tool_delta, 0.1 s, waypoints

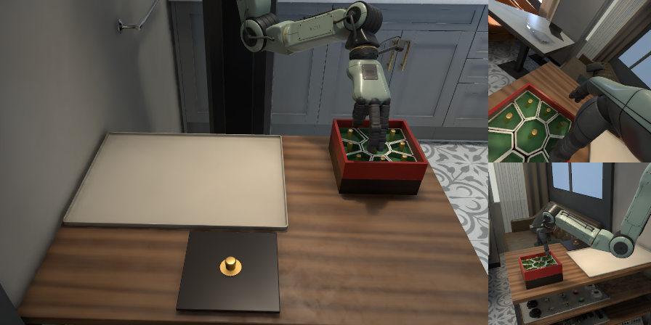R 300 552 826, 0 100 -9, 0 -9 -100, 115, tips 19 -13 147, 30 124 150, 8 126 150, -14 48 80. Camera 707, 0 62 79, 100 0 0

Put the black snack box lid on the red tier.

R495505502500501500498t500502501i501497500m500494500r500500500
